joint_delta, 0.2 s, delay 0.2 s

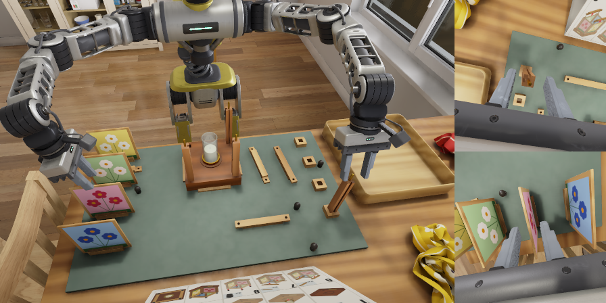R joints 100 42 -97 54 -74 92 -77, 568 -328 196, 0 17 -99, 100 -1 0, 30. L joints 108 30 -119 46 -69 67 11, 664 316 213, 34 -1 -94, -1 -100 0, 42. Torso joints 411. Base. Camera 993 -46 732, -65 10 -75, 15 99 0

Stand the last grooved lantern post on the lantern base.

L454508485523491437515500 B500500500
